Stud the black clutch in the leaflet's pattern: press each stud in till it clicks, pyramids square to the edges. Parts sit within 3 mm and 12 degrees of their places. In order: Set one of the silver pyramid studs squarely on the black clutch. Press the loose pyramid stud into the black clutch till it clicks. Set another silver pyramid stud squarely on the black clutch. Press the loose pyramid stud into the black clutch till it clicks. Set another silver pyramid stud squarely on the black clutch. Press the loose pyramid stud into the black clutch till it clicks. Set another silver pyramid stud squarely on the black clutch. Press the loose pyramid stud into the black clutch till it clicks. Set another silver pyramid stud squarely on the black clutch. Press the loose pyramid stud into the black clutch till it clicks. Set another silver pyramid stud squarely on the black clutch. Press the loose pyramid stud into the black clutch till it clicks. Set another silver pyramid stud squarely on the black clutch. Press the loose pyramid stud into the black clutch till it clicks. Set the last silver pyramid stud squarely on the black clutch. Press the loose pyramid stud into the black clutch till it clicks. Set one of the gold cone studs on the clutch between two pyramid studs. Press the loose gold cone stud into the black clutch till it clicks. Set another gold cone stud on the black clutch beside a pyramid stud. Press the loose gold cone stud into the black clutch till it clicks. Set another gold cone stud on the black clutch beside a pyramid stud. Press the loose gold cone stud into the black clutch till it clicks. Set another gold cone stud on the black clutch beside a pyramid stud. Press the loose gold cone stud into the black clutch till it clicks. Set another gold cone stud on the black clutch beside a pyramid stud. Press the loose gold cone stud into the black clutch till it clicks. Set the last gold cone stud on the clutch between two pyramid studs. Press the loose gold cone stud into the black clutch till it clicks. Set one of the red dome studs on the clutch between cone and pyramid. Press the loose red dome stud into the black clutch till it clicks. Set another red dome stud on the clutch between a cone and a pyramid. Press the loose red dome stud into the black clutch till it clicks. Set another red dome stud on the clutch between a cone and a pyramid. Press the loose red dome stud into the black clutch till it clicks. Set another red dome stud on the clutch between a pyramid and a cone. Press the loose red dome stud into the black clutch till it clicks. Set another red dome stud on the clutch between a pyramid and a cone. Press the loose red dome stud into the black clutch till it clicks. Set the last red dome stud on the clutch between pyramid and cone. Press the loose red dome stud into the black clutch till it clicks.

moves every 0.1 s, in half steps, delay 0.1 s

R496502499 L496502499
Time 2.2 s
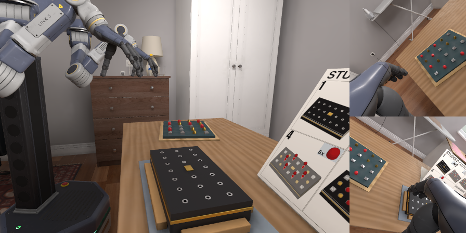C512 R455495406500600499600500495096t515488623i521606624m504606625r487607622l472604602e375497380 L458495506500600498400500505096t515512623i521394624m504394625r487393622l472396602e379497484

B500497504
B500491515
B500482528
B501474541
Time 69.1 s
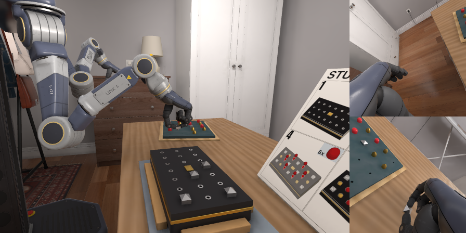C512 R500542404500600501594500535005t517532607i518559608m507545563r490542556l478542551e413536383 L414511527501600499414500448096t515512623i521394624m504394625r487393622l472396602e394507460

R488492394500504500500e503488467
R488494394500504500500e505486466
R489496394498506500500
R489496394498506500500
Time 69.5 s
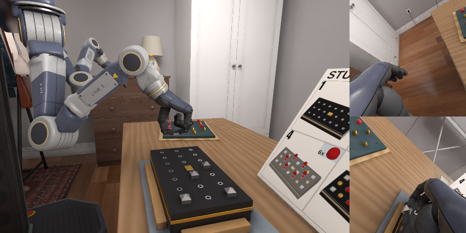C512 R498540377500600500595500530005t517532607i518559608m507545563r490543556l478542551e411534375 L414511527501600499414500448096t515512623i521394624m504394625r487393622l472396602e394507460

R489496394500506500500
R488500398
R489506412500504500500
R491510430500506500500
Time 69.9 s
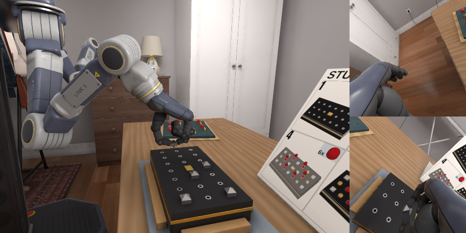C512 R496539356500600500596500527005t517532607i518559608m507545563r490543556l478542551e411532370 L414511527501600499414500448096t515512623i521394624m504394625r487393622l472396602e394507460

R494510452
R494510471498504498500
R495506487
hold
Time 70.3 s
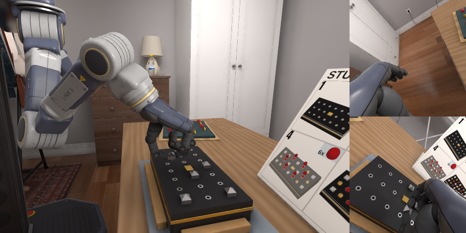C512 R495542344500600500597500524005t517532607i518559608m507545563r490543556l478542551e411530367 L414511527501600499414500448096t515512623i521394624m504394625r487393622l472396602e394507460

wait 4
R497500503
hold
hold
R498498502
hold
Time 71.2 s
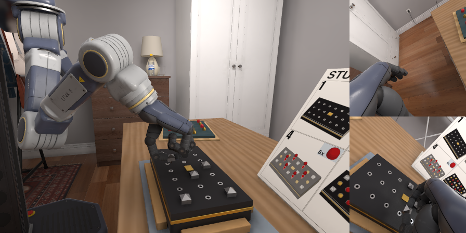C512 R495542344500600500597500524005t517532607i518559608m507545563r490543556l478542551e411530367 L414511527501600499414500448096t515512623i521394624m504394625r487393622l472396602e394507460

R496502501
R494510501502496500500
R494518501502494500500
R496518501500496500500
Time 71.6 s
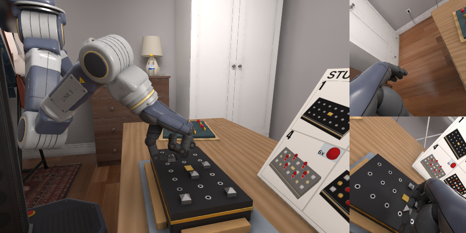C512 R495543344500600500597500526005t517532607i518559608m507545563r490543556l478542551e411531368 L414511527501600499414500448096t515512623i521394624m504394625r487393622l472396602e394507460

R496516501
R496512501
R496510501
R498508500
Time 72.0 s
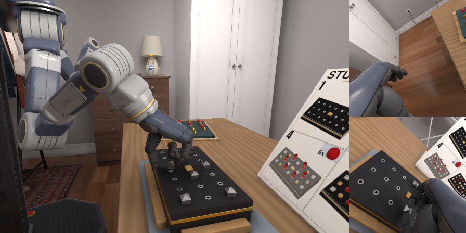C512 R495547344500600500596500527005t517532607i518559608m507545563r490543556l478542551e410531369 L414511527501600499414500448096t515512623i521394624m504394625r487393622l472396602e394507460

R498508500
R497506503
hold
R496500501
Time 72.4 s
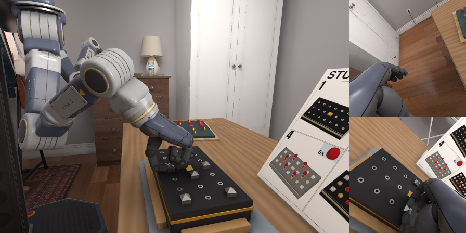C512 R495548344500600500596500527005t517532607i518559608m507545563r490543556l478542551e410532369 L414511527501600499414500448096t515512623i521394624m504394625r487393622l472396602e394507460

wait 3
Rt500503498i501496498
Rt499500500i500499500
Rt500498500i500501500
Rt500496501i499503500
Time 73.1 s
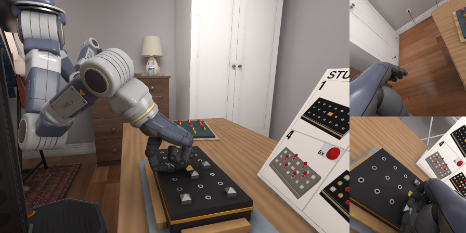C512 R495548344500600500596500527005t517532607i518559608m507545563r490543556l478542551e410532369 L414511527501600499414500448096t515512623i521394624m504394625r487393622l472396602e394507460

Rt500496500i499504500
Rt500497500
Rt501500500i500503500m500499504r500500503l501498502
Rt501501500m500498507r500499504l500499503
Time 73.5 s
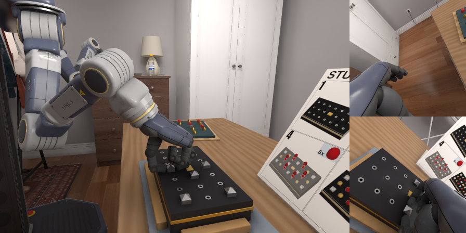C512 R495548344500600500596500527012t517528607i518564608m507545563r490543556l478542551e410532369 L414511527501600499414500448096t515512623i521394624m504394625r487393622l472396602e394507460

R498492500m500499508r500498507l501498506
R500478502t500500499m500500507l500500504
R500476502r500500503l500500502
R498486500m499500503r500500502l500500502
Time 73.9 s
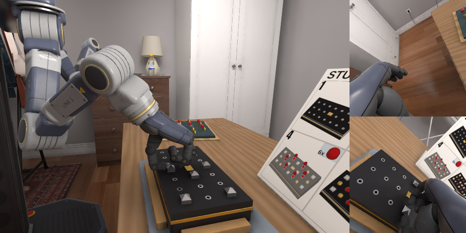C512 R496545344500600500596500527011t518529607i518565608m507544572r490541563l478540556e411531368 L414511527501600499414500448096t515512623i521394624m504394625r487393622l472396602e394507460

Rr500500502
hold
Rm500500501r500500502l500500501
Rt500505500i500495499l501499502
hold
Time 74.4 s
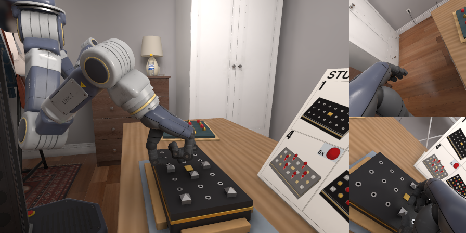C512 R496544344500600500596500527011t518529606i518565608m506543574r490541565l478540558e411530367 L414511527501600499414500448096t515512623i521394624m504394625r487393622l472396602e394507460

Ri501495500
Ri501495500
Rt500501500
Rt500501500i500495500
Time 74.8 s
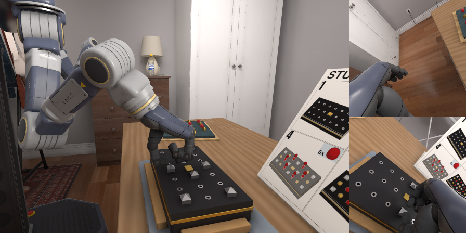C512 R496544344500600500596500527003t518534606i519560608m506543574r490541566l479539560e411530367 L414511527501600499414500448096t515512623i521394624m504394625r487393622l472396602e394507460

Rt500503500i500495500
Rt500503500i500495500
Rt500503500i501495500
Rt500503500
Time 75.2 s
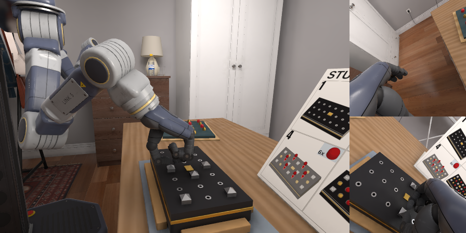C512 R496544344500600500596500527000t518536606i519554608m506543574r490541566l479539560e411530367 L414511527501600499414500448096t515512623i521394624m504394625r487393622l472396602e394507460

Rt500503500
Rt500504500
R496504501t500504500
R496510501t500500499i500499499
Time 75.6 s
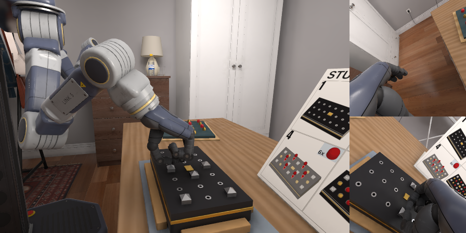C512 R496544344500600500596500527000t518539607i520551608m506543574r490541566l479539560e411530367 L414511527501600499414500448096t515512623i521394624m504394625r487393622l472396602e394507460

R496520501t500502498i500497498m500500498r500500498l500500498
R496532501t501506497i501493496m500500497r500500497
R496542501t501505499m500500497l500500498
R496550501t501503501i501495499m500500498r500500498l500501498
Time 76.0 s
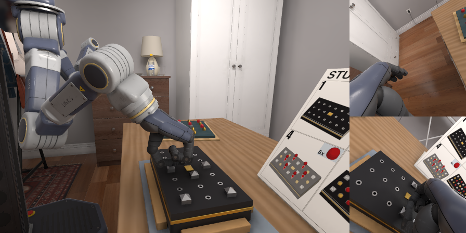C512 R496546344502600499596498526000t518540603i520551606m506544572r490541564l479539558e410531369 L413511527501600499414501448096t515512623i521394624m504394625r487393622l472396602e394507460

R496552501
hold
R494550501
hold
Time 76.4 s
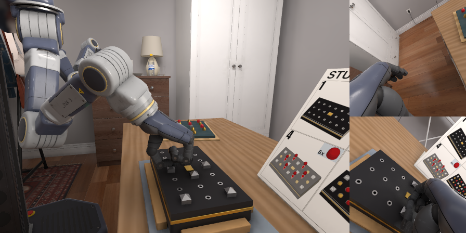C512 R496547344503600499596498526000t518539601i520551604m506544571r490541563l479540557e410531369 L413511527501600499414501448096t515512623i521394624m504394625r487393622l472396602e394507459

hold
R497522503t500502504i500497502l500500501
R498496502t499496505i499504503m500500502r500500502
R497482507t499491504i498513503m500500503l500499502
R496474519t499489502i498516502m500500503r500500502l500499502
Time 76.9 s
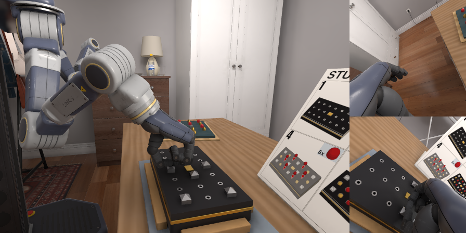C512 R496546344500600500596500527000t518538605i520553607m506544572r490541564l478540557e412531368 L414511526501600499414500449096t515512623i521394624m504394625r487393622l472396602e394507459

R492476551t500490501i498512500r500500502
R491488584i498505500
R493498602500502500500
R494502608
